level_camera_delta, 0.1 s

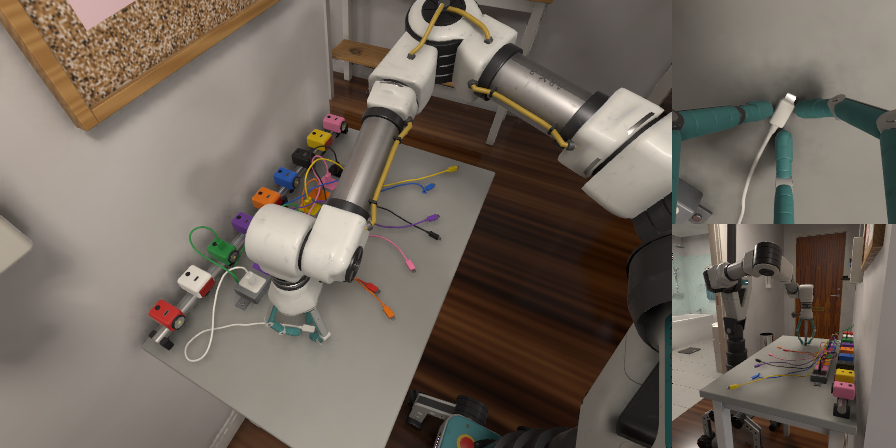R -84 669 275, 0 100 0, -26 0 -97, 22, tips 0 -17 199, 15 9 199, -15 8 199. Base. Camera 681, -3 79 62, 100 4 0

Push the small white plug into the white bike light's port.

R501501500500500500497t500502500i498499500m502499500 B500500500
